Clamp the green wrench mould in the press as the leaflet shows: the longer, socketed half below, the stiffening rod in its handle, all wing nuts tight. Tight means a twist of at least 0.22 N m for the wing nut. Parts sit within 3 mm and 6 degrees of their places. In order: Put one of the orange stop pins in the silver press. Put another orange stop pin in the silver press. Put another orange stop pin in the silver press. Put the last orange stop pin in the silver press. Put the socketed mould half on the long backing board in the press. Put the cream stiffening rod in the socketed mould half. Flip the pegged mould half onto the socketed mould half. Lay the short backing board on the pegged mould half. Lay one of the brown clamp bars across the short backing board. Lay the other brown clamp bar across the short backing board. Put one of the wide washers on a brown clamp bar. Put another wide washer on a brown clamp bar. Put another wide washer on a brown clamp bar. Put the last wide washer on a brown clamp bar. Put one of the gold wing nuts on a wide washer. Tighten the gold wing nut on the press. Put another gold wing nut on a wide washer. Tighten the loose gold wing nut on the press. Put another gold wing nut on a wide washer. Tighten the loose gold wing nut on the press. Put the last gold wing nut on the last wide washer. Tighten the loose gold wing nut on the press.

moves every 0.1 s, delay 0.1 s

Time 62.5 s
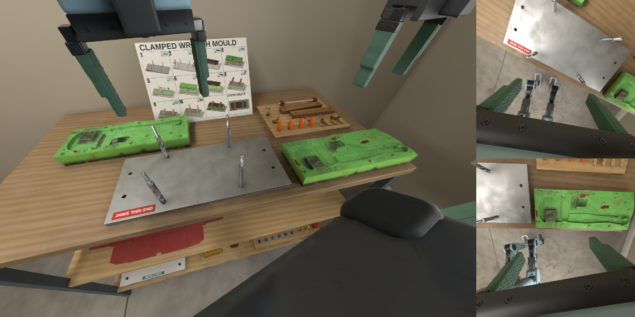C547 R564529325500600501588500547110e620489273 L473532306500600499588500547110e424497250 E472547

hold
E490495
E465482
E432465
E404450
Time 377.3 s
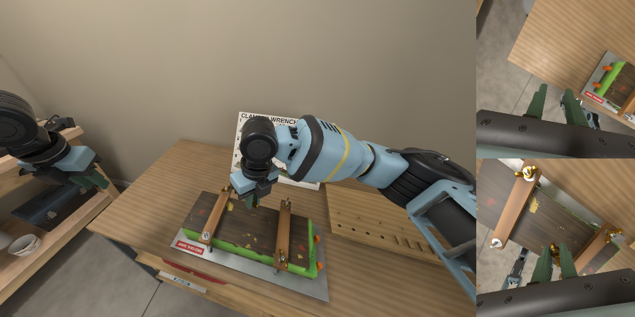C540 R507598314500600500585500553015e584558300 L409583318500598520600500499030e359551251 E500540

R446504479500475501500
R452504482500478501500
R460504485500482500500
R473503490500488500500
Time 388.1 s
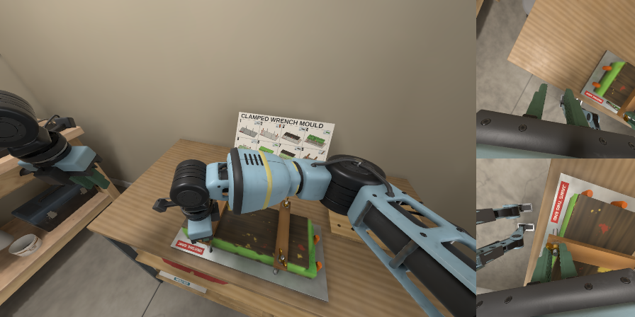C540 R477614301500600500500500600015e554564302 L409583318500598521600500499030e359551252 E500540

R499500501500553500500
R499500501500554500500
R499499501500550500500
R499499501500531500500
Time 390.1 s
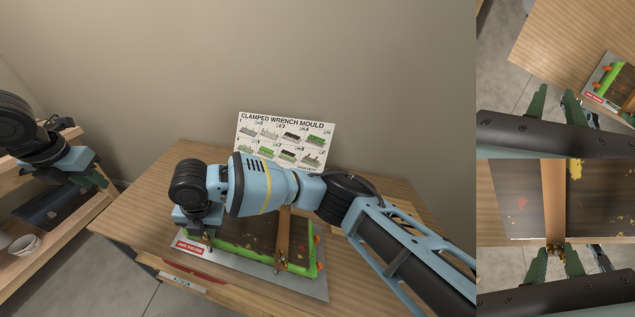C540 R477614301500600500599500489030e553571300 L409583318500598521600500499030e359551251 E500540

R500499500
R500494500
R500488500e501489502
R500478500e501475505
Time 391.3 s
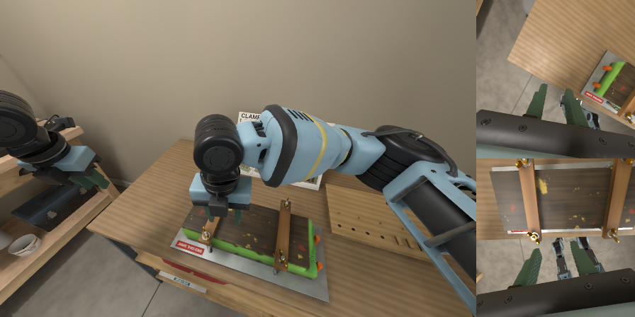C540 R495588299499600500599501489050e571547303 L409583318501598520600500499030e359551251 E500540

R536477495e535480490
R525484496
R516491498
R507496500
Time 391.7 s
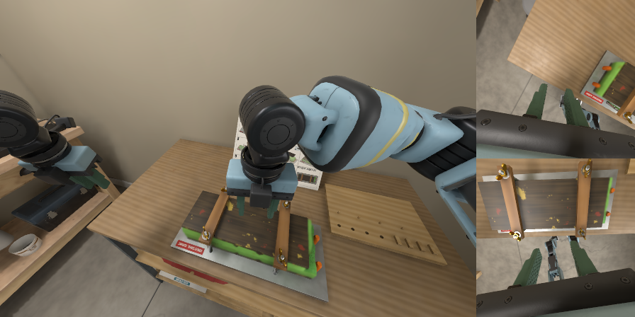C540 R510579296499600500599501489050e586538300 L409583318500598521600500499030e359551252 E500540

R502498500
hold
hold
hold
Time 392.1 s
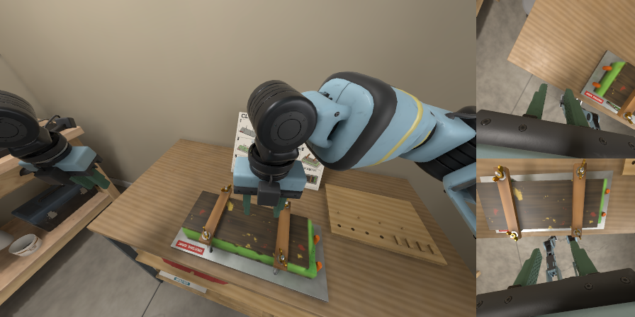C540 R512577296499600500599501489050e588538299 L409583318500598520600500499030e359551252 E500540

hold
hold
hold
hold
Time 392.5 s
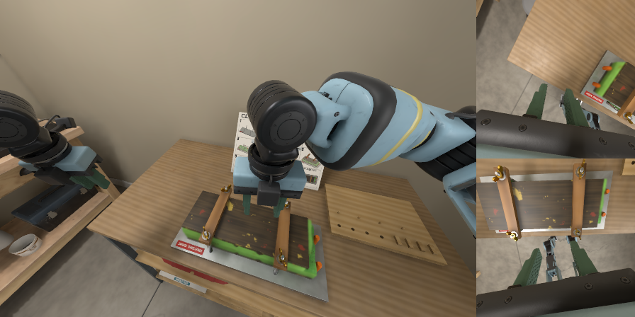C540 R512577296500600500599500489050e588538299 L409583318500598520600500499030e359551252 E500540

hold
hold
hold
hold
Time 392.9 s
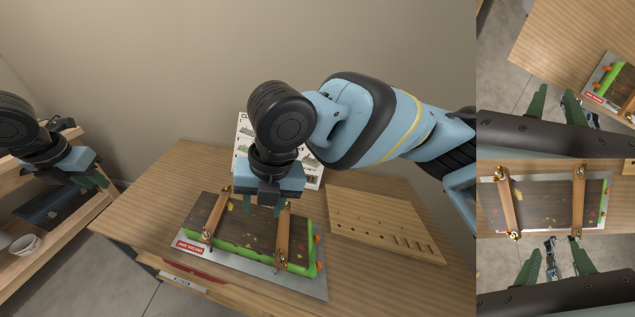C540 R512577296500600500599500489050e588538299 L409583318500598521600500499030e359551252 E500540

done
